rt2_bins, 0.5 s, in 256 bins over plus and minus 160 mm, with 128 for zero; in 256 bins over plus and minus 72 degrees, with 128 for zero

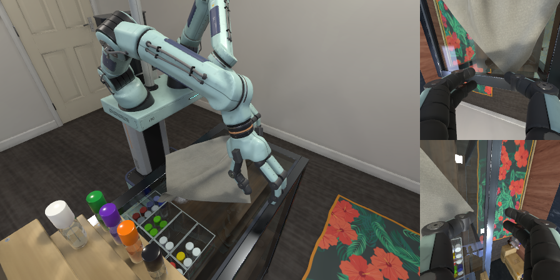R 839 -323 1017, 41 0 -91, 91 0 41, 60, tips 0 -42 177, 15 40 178, -15 40 178. L 638 -76 989, 40 0 -92, -92 0 -40, 59, tips 0 41 177, 15 -40 178, -15 -40 178. Camera 974 -700 1487, -50 61 -61, 78 63 -1

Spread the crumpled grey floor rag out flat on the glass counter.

0 127 128 105 128 128 128 154 128 128 128 128 128 128 128 128 128 128 128 128 128 128 128 145 128 128 128 128 128 128 128 128 128
